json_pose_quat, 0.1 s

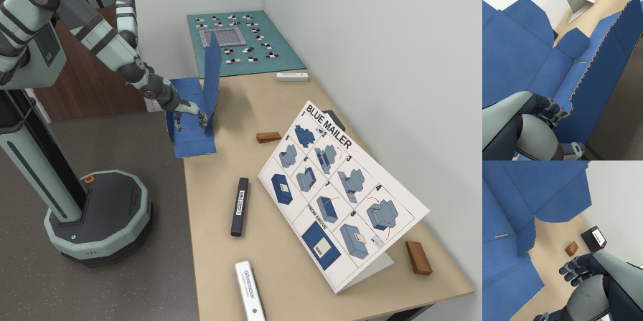R 559 -252 908, -1 -1 -100, 96 27 -1, 62, tips 12 2 104, 18 77 105, 3 77 105, -10 77 103. L 466 30 828, 9 -2 -100, -97 23 -9, 33, tips 13 -16 104, 17 -62 105, 4 -61 105, -10 -61 102. Base. Camera 598 -1027 1511, 12 69 -71, 99 -16 1
{"right": {"position": [0.559, -0.252, 0.908], "rotation": [0.001, 0.604, 0.797, -0.008], "gripper": 0.062, "thumb": [0.012, 0.002, 0.104], "index": [0.018, 0.077, 0.105], "middle": [0.003, 0.077, 0.105], "ring": [-0.010, 0.077, 0.103]}, "left": {"position": [0.466, 0.030, 0.828], "rotation": [0.028, -0.619, 0.784, -0.034], "gripper": 0.033, "thumb": [0.013, -0.016, 0.104], "index": [0.017, -0.062, 0.105], "middle": [0.004, -0.061, 0.105], "ring": [-0.010, -0.061, 0.102]}, "base": [0.000, 0.000, 0.000]}

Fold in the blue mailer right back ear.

{"right": {"middle": [0.003, 0.076, 0.105]}, "left": {"position": [0.466, 0.030, 0.829], "gripper": 0.035, "thumb": [0.013, -0.015, 0.104], "index": [0.017, -0.063, 0.105], "middle": [0.004, -0.062, 0.105], "ring": [-0.010, -0.062, 0.102]}}
